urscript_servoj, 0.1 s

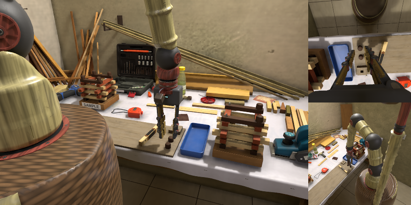R joints 40 20 46 98 -1 16 -21, 377 -294 77, 0 0 -100, 31 95 -1, 34. Torso joints 415. Base. Camera -325 -288 503, 92 6 -40, 5 -100 -3
servoj([0.7039, 0.3440, 0.7975, 1.7190, -0.0145, 0.2770, -0.3698])
rq_move(190)
set_torso([0.415])
set_base([0.000, 0.000, 0.0000])

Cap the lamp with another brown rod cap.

servoj([0.7029, 0.3636, 0.8097, 1.7081, 0.0033, 0.2530, -0.3866])
set_base([0.000, 0.000, 0.0001])
